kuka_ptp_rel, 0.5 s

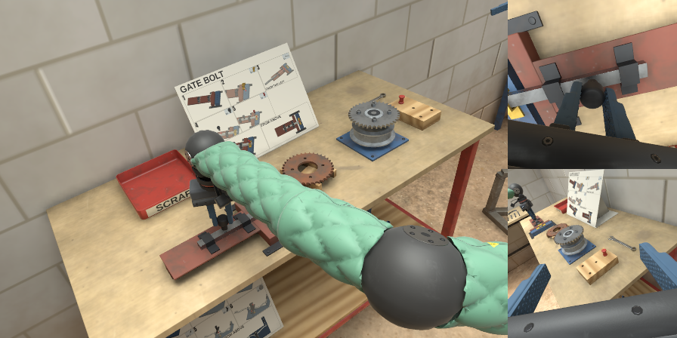R joints 22 50 39 122 -82 89 -6, 565 -549 293, 74 62 -27, 62 -78 -8, 110. L joints 117 39 -127 69 -64 80 152, 953 411 82, 0 0 -100, 75 66 0, 27. Torso joints 483. Base. Camera 423 875 767, 52 -59 -62, -81 -58 -12

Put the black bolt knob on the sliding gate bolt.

L: PTP_REL {A1 -4.31, A2 1.91, A3 8.51, A4 -0.07, A5 -5.92, A6 3.98, A7 -56.27}
L: GRIP(0.5)
